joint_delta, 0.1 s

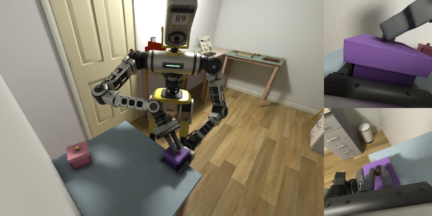R joints 66 27 -85 109 -145 52 46, 472 58 90, 52 55 -66, 73 -69 -1, 18. L joints 7 22 -40 91 -135 -8 -23, 501 39 11, 83 -56 0, -56 -83 0, 89. Torso joints 376. Base. Camera 919 32 590, -83 -9 -55, -12 99 3

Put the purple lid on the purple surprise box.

R500500499498503499499495 L501501498498500497501505 B500500500
